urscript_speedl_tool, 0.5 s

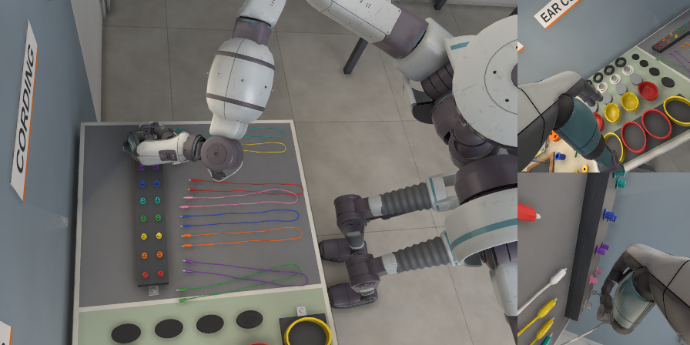R -112 1017 623, -49 38 78, -85 0 -53, 0, tips 23 47 133, 27 67 136, 9 56 79. L 377 815 -39, 0 100 0, 99 0 11, 119, tips 21 14 152, 30 -130 154, 6 -130 154. Base. Camera 1068, 17 87 46, 98 -19 0

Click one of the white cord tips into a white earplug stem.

speedl(in_tool([0.020, -0.004, 0.005, 0.00, 0.00, 0.00]), a=5) # right
rq_move(255) # right
set_thumb([0.008, 0.040, -0.028]) # right
set_index([0.009, -0.036, -0.030]) # right
set_middle([0.000, -0.001, 0.001]) # right
speedl(in_tool([0.000, 0.000, 0.000, 0.00, 0.00, 0.00]), a=5) # left
rq_move(0) # left
set_thumb([0.000, 0.000, 0.000]) # left
set_index([0.000, 0.000, 0.000]) # left
set_middle([0.000, 0.000, 0.000]) # left
set_base([0.000, 0.000, 0.000])
